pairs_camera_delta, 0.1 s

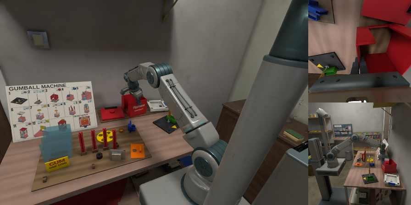R -109 6 1088, 18 76 62, -61 -41 68, 3. Base. Camera 615, 9 -89 -45

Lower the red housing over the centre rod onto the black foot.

position x=+1 y=-9 z=-4 rotation rx=+0.0 ry=-0.1 rz=+0.0 grip=-3 | base forward=+0 left=+0 turn_left=+0.0
